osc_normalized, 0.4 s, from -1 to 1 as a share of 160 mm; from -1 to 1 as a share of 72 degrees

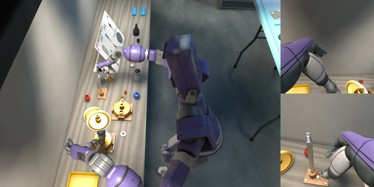R 545 -405 154, 8 44 -90, 98 -18 0, 22, tips 15 20 124, 16 69 125, 6 44 74, -10 41 66. L 518 230 475, 7 -76 -64, -100 -9 0, 96, tips 15 12 123, 21 -106 124, 4 -106 125, -13 -107 122. Base. Camera 262 725 1522, 1 -59 -81, -100 -4 2

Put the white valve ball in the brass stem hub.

[-0.003, -0.081, -0.507, -0.011, 0.004, 0.002, 0.48, 0.000, 0.016, -0.001, 0.000, 0.000, 0.000, 0.000, 0.000, 0.000, 0.000, 0.000, 0.000, 0.000, 0.000, 0.000, 0.000, 0.000, 0.000, -1.00, 0.000, 0.000, 0.000, 0.000, 0.000, 0.000, 0.000, 0.000, 0.000, 0.000, 0.000, 0.000, 0.000, 0.000, 0.000]
